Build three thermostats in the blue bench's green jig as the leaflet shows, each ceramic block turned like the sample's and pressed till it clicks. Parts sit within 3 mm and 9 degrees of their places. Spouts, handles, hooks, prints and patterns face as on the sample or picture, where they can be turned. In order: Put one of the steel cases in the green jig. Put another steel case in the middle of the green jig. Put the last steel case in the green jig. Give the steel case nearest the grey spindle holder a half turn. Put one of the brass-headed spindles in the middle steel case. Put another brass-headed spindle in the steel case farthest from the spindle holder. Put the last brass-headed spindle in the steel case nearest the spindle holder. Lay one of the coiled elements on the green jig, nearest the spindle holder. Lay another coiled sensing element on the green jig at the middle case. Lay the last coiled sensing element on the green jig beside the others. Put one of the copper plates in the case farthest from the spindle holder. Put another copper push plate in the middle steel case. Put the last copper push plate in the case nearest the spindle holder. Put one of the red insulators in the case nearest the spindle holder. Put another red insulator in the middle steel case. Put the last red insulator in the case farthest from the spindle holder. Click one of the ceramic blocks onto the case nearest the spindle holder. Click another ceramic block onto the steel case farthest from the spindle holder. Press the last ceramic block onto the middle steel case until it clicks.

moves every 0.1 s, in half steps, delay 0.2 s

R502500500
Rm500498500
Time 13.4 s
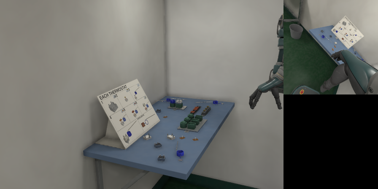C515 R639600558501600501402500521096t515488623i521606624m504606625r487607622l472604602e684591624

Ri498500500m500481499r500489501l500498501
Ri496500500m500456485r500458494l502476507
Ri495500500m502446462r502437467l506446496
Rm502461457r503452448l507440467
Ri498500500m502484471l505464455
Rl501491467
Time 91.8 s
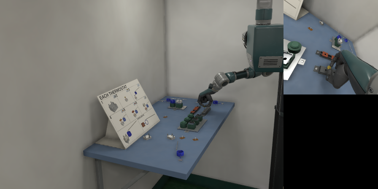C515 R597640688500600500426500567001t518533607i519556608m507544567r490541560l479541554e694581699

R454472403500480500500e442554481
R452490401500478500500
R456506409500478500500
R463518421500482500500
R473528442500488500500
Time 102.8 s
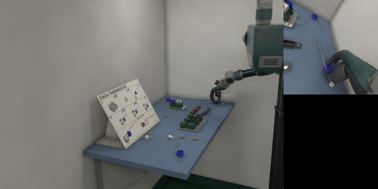C515 R631651742500600500450500587028t515524625i524568626m506568626r490540566l479539560e713576684

Rt501509498r500500497l501500497
R498494498i499496499m500497499
R496486496r500500497l501500497
R490470486m500496499r500500497
R479458470500502500500r500500497l500500498e504492504
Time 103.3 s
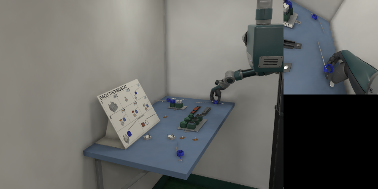C515 R631651742500600500450500587028t515525625i524568625m506568625r490540563l479539557e713576684

R459452443500504500500
R440456419500506500500m500497499r500501498l500501498
R428464403500508500500
R424472395498510500500e452562483
R422480393498510500500r499501499l500501499e440566483
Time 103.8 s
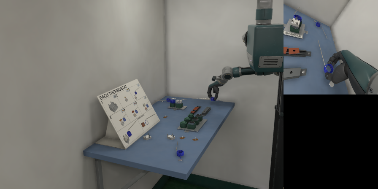C515 R620640728500600501453499588027t515525625i524568625m506568625r491541559l479540554e710581681

R422484393500510500500e430568481
R422488393500510500500
R420492393500510500500
R420494393498510500500
R420496393498510500500e399560454
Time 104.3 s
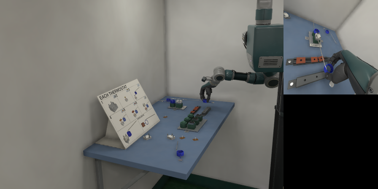C515 R602636704499600501460499592027t515525625i524568625m506568625r490541558l478541553e697595676

R422498393498510498500e399550450
R422502395500508498500e399542444
R426504401500508500500e407532442
R434506413500508500500
R451506433498506500500
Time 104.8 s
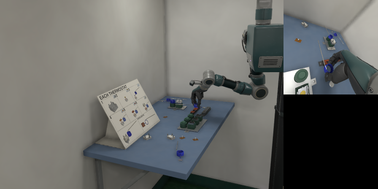C515 R581635677500600501467500595027t515525625i524568625m506568625r490541558l478541553e672609664

R465506451
R481508470498502502500
R492510486
R500508494
R502504498
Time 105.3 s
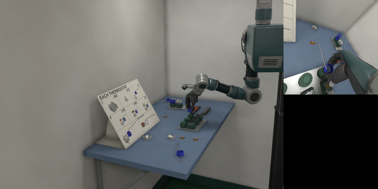C515 R571637664500600500471500596027t515525625i524568625m506568625r490541558l478541553e658613653

hold
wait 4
R502500498502500500500
hold
hold
hold
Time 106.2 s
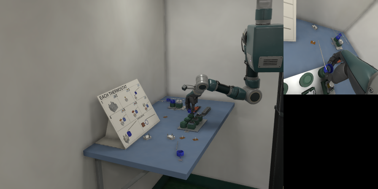C515 R571638664500600500471500596027t515525625i524568625m506568625r490541558l478541553e658613653

hold
hold
hold
R502498498
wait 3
R502506494502498496500
R502512490502496494500
R502514490504496494500
R502514492502496496500
R502512496
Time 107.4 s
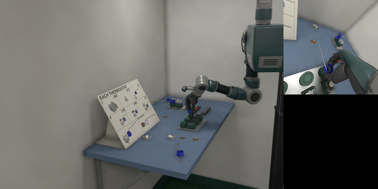C515 R571639663502600501470500595027t515525625i524568625m506568625r490541558l478541553e658613653

R502512498
R500508498
hold
hold
R502502498
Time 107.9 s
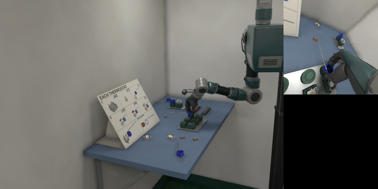C515 R571642662504600502468499595027t515525625i524568625m506568625r490541558l478541553e658613652

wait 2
R502500498t500505499i500497500
R502498498t500502500i500499500m500499500
Rt500499500i500501500m500501500
R502498498t500499500
R502488498t500498500i500502500m500502500
R500474502t500498500i500503500m500503500
R496458518502498500500t500494500i500506500m500506500r500500501l500500501e484498520
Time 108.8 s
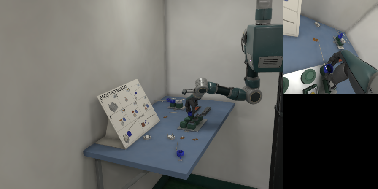C515 R571642662504600502468500595031t515523625i524570625m506569625r490541558l478541553e658613652

R491452542502496500500t500493500i500507500m500507500r500500502l500499504e481496536
R483452578500492502500e481494554
R478460606500490500500r500500502l500500503e483490566
R474466623500488502500r500500502l500500502e483484576
R472474625500488502500r500500502
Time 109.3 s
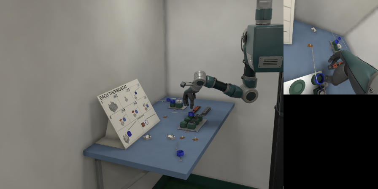C515 R569632673503600502465499594046t515516625i524577625m506577626r490541561l478540556e655612658

R472482625500486502500r500500502
R472486627502486502500r500500502l501500501
R474490627502488502500r500500502
R474494627500488502500r500500502
R472498627500488502500l500499501e485464568
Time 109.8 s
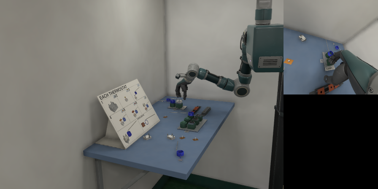C515 R562628705502600502454500589047t515516625i524578625m506577626r490541564l478540558e651608676

R472502629500488502500r500499501
R474506629502488502500r500499501
R474510627500488502500
R474514627500488502500
R474520625500488502500
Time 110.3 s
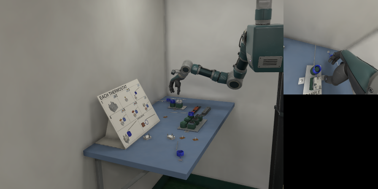C515 R555629738501600501445500584047t515516625i524578625m506577626r490540566l478539560e647599692

R478528614502490502500
R482536596502492502500
R489538568502494500500
R493538542502496500500
R498530520
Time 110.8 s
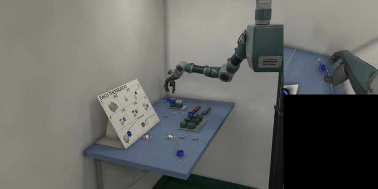C515 R548636766500600499438500578047t515516625i524578625m506577626r490540566l478539560e636589703

R500520506
R500508500
R502504498
hold
R502500496500498500500
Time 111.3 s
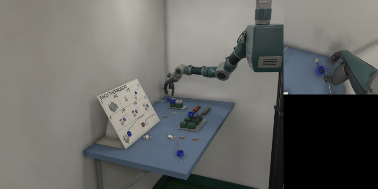C515 R548642770500600500437500577047t515516625i524578625m506577626r490540566l478539560e631586704

hold
hold
hold
hold
hold
R504496498
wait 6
R498514490500498500500
R494532484500494500500
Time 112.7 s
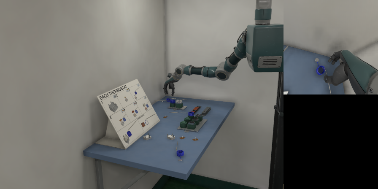C515 R548642770500600500436500577047t515516625i524578625m506577626r490540566l478539560e631586704

R492542482500492500500
R494534486
R498526490500496502500
R500518494
R502510496
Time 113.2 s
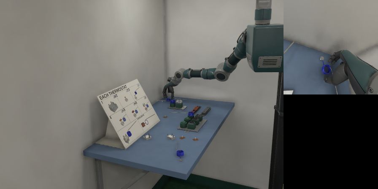C515 R546650768500600500433500574047t515516625i524578625m506577626r490540566l478539560e629587702

hold
hold
R500498498
hold
hold
hold
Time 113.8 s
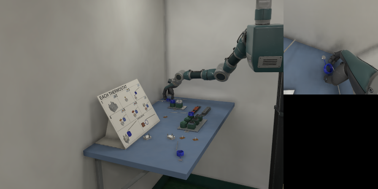C515 R546652767500600500432500573047t515516625i524578625m506577626r490540566l478539560e629587701

R504498496t500506500i500495500m500495500
R504500496
Rt500506500i500495500m500495500
Rt500506500i500495500m500495500
Rt500506500i500495500m500495500
Rt500506500i500494500m500495500
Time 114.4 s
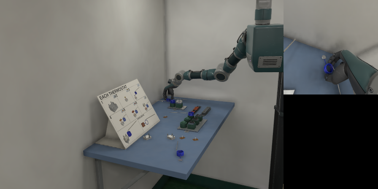C515 R546652767500600500432500573036t515521625i524573625m506572626r490540566l478539560e629587701

Rt500501500i500499500m500494500
Rt500505498i499498499m500498499
Rt501510497i499496499m500498498r500500498l501500498
Rt501508498i500498499m500500499r500500497
R502492496i500497499m500498499r500500497l501500497
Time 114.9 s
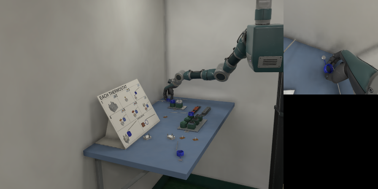C515 R546652767500600500432500573029t515524625i524569626m506567626r490540566l478539560e629587701

R502482494t500505499r500500497
R504462488502494500500l500501498
R506442474502486498500
R509428444502466498500t500506499r500501498l500501499
R514424410500446498500m500497499l500500499
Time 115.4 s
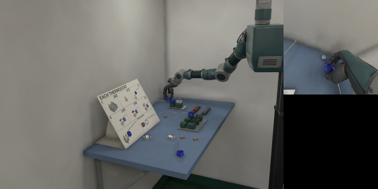C515 R546649767500600500431500573028t515526624i524569625m506568625r490540562l479539556e631588702

R518434382500428498500t501507499i499496500l500500499
R520446368500418498500t501508499r500501498l500500499
R519462360500412498500l500501499
R521470360498412498500m500496499
R521478362498412498500l501500499
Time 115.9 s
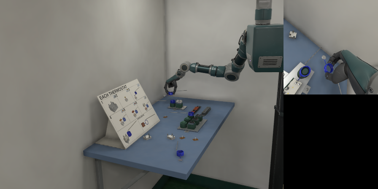C515 R549633746500600501406500534028t515526625i524569626m506568625r490541560l478540554e648588706

R521482364498412498500
R521488364500412498500
R521492364500414498500
R521496364500414498500
R521500364498414498500e462510491
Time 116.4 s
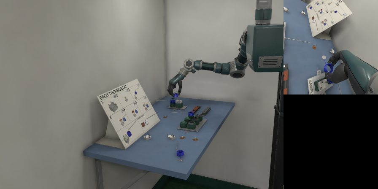C515 R555627709500600501411501454027t515526625i524569626m506568625r490542558l479541553e654584709

R521504364498414498500e452516483
R519508364500414498500
R519512366500412498500
R520518368500414498500
R520524378500422498500
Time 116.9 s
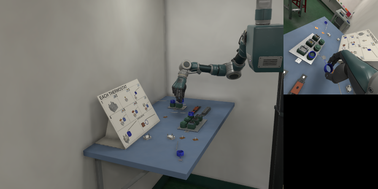C515 R559627679500600501459501409027t515526625i524569626m506568625r490542558l479541553e646587707

R518530392500432498500
R512534420498448498500
R509536446498466500500
R505530472500482500500
R504520488
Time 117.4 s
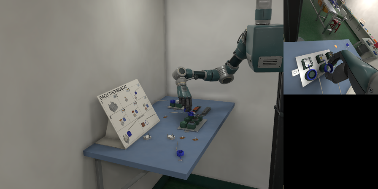C515 R563633651500600501521501402027t515526625i524569626m506568625r490542558l479541553e631591698

R500510496
hold
hold
hold
hold
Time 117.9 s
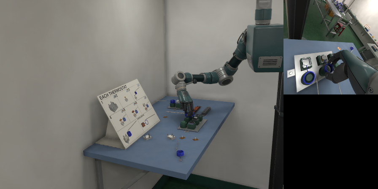C515 R563637647500600501529500404027t515526625i524569626m506568625r490542558l479541553e629593695

hold
hold
hold
hold
R502500498
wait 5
R498504500500498498500
R494510502498498494500
R492514500
R494514498500500496500
R500512498
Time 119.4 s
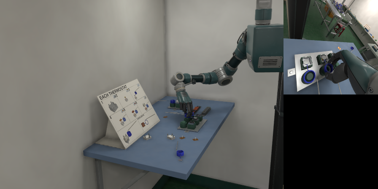C515 R562639648503600500530499405027t515526625i524569626m506568625r490542558l479541553e627593694

R502510498
R502508500
R500506498
hold
Ri500495498m500497499
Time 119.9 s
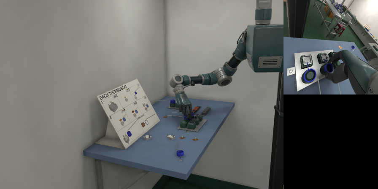C515 R562642648504600500530499405027t515526625i524569626m506568625r490542558l479541553e627593693

hold
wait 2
R502498500t500504499i499498500m500499500
Rt499500500i500500501m500500501
Rt500499500i500501500m500501500
R502496498t500498500i500501499m500501499
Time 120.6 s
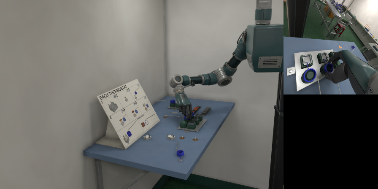C515 R562642648504600500530499405028t515526625i524570625m506569625r490542558l479541553e627593693

R502486498t500498500i500502499m500502499
R502476494t500497500i500503500m500503500
R495466472500508500500t500491499i500508500m500508500r500500502l500500502
R489462444500518500500i499506500r500499505l500499504
R480466410500532500500t500495500i499503500
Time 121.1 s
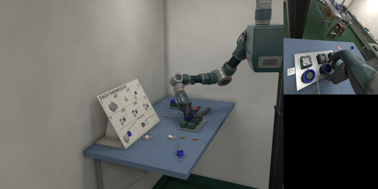C515 R562638647504600500528499404038t515520625i525575625m506573625r490542559l479540553e626593694

R474474386500540502500r500499504l500499504
R472482373498544502500l500500502e487534432
R470488371498546502500r500500502l500500502
R470492371498548502500
R470496371500546502500
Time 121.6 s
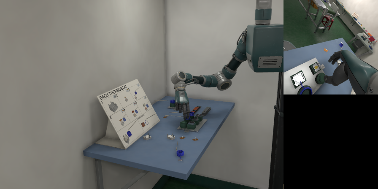C515 R556632623503600499500499400047t515515625i524578625m506578625r490540565l478539559e623598684

R472500371500546502500r500500501e477514430
R472504371500546502500e463500447
R470506371500546504500e465500437
R470512371500546504500e474506408
R470516371500546502500e486508388
